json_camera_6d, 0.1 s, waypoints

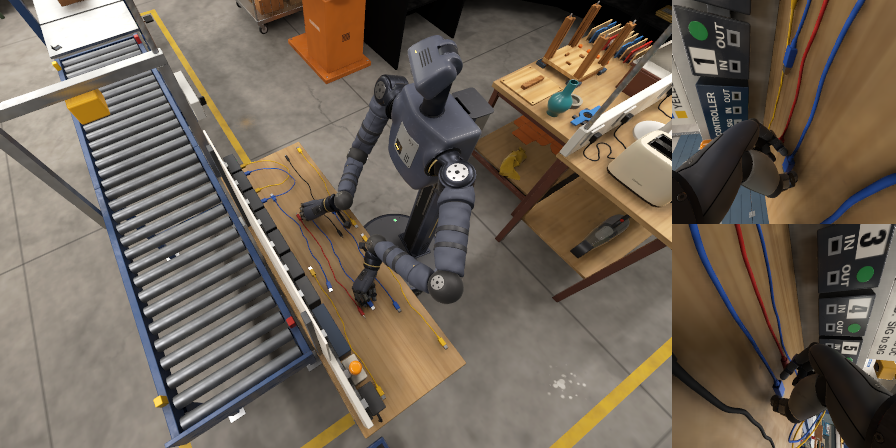R -120 -51 1424, -34 -13 93, -85 47 -25, 14, tips 15 26 124, 15 67 125, 6 43 74, -10 40 66, -21 39 59. L 122 285 1230, 37 85 36, 85 -47 24, 14, tips 15 -26 125, 15 -68 126, 6 -44 74, -10 -40 66, -21 -39 59. Base. Camera 1227, -2 -49 -87
{"right": {"position": [-0.120, -0.051, 1.424], "rotation": [0.409, 0.871, 0.271, -0.846, 0.473, -0.246], "gripper": 0.014, "thumb": [0.015, 0.026, 0.124], "index": [0.015, 0.067, 0.125], "middle": [0.006, 0.043, 0.074], "ring": [-0.010, 0.040, 0.066], "little": [-0.021, 0.039, 0.059]}, "left": {"position": [0.122, 0.285, 1.230], "rotation": [-0.380, -0.217, 0.899, 0.846, -0.473, 0.244], "gripper": 0.014, "thumb": [0.015, -0.026, 0.125], "index": [0.015, -0.068, 0.126], "middle": [0.006, -0.044, 0.074], "ring": [-0.010, -0.040, 0.066], "little": [-0.021, -0.039, 0.059]}, "base": [0.000, 0.000, 0.000]}

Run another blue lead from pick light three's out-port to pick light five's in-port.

{"right": {"position": [-0.121, -0.050, 1.427], "rotation": [0.419, 0.868, 0.265, -0.841, 0.481, -0.247], "gripper": 0.014, "thumb": [0.016, 0.027, 0.124], "index": [0.015, 0.067, 0.125], "middle": [0.006, 0.043, 0.074], "ring": [-0.010, 0.040, 0.065], "little": [-0.021, 0.039, 0.058]}, "left": {"position": [0.121, 0.286, 1.233], "rotation": [-0.384, -0.215, 0.898, 0.844, -0.477, 0.247], "gripper": 0.014, "thumb": [0.015, -0.026, 0.125], "index": [0.014, -0.067, 0.126], "middle": [0.006, -0.044, 0.074], "ring": [-0.010, -0.040, 0.066], "little": [-0.021, -0.039, 0.059]}, "base": [0.001, 0.000, 0.001]}
